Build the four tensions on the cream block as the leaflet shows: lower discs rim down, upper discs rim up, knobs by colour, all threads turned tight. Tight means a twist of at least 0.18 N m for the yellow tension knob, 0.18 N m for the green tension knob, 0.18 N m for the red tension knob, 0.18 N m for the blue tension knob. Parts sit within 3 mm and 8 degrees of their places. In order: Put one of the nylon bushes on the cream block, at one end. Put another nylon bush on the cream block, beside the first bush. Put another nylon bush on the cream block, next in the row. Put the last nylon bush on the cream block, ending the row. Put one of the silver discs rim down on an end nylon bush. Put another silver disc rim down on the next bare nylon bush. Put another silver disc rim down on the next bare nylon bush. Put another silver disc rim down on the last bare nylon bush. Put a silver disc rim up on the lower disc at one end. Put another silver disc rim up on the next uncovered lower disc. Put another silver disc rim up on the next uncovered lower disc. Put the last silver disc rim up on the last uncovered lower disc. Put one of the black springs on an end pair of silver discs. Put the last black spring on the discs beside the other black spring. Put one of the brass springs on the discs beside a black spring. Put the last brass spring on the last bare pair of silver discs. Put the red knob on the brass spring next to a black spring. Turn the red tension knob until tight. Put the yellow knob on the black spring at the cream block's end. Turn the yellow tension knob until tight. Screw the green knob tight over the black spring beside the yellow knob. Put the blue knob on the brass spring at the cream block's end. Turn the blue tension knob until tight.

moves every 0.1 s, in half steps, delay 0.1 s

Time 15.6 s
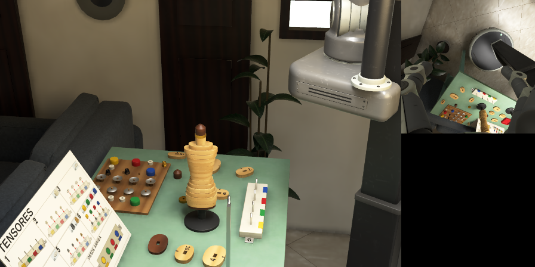C527 R647628694500600500538500408123t500424676i530625657m500570678r470625657e606500628

R406516472499466502500t500507500m500487500
R406516472499468502500t500507500m500487500
R404516472499468502500t500508500m500487500
R404516472500466500500t500509500m500487498
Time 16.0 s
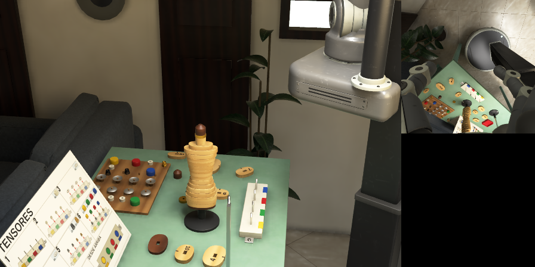C527 R626631688500600500561500420101t500431676i530625657m500556678r470625657e602497618

R406516472500466500500t500509500m500488493
R406516471499468502500t500510500m500488488
R406516471499468502500t500510500m500487485
R406516472499466502500t500510500m500489489
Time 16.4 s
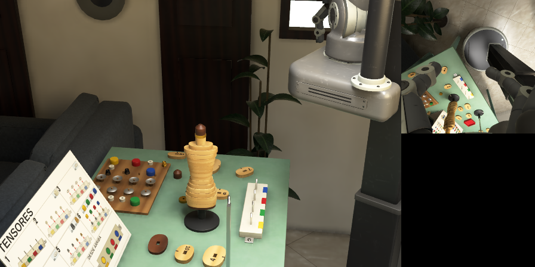C527 R605635681501600500579500439075t500440676i530625657m500540669r470625657e599496611

R404516472499466502500t500510499m500489493
R404516472499468502500t500511493m500491498
R406516472499468502500t500512488m500494499
R406516471499466502500t500512484m500495500
